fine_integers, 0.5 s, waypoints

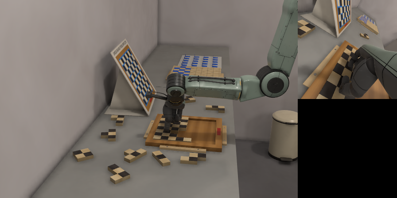R 509 178 23, 7 6 -100, 51 -86 -2, 19, tips 23 30 129, 23 83 130, 8 52 89, -13 48 80. Base. Camera -345 1291 660, 61 -71 -34, -76 -65 0
50940,17837,2307,-29864,-8226,-1361,1890,2250,2969,12886,2286,8297,13021,792,5241,8941,-1342,4843,7954,0,0,0

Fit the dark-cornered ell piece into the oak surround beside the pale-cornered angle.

54446,18733,5317,-28578,-11989,-1086,1924,2291,2939,12887,2335,8354,13020,793,5246,8968,-1397,4897,7880,-12,0,-4
